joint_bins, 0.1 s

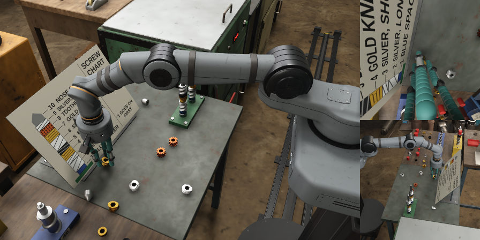R joints 7 -19 83 39 -19 69 32, 708 91 29, -1 0 -100, -62 -78 0, 31. Torso joints 819. Base. Camera 265 612 841, 23 -67 -70, -95 -32 -1

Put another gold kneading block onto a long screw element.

140 114 116 139 128 129 129 51 129 128 128 128
